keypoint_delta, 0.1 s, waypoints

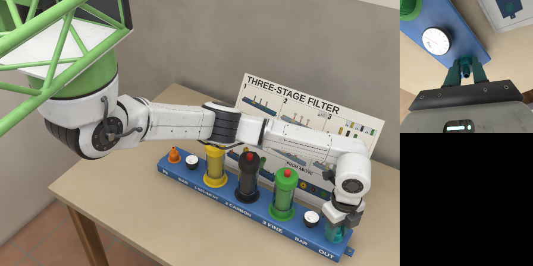R 326 950 639, 0 100 -1, 90 0 43, 29. Base. Camera 1002, -2 68 74, 100 3 0

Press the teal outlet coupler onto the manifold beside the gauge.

R501498499484500496513501509 B500500500
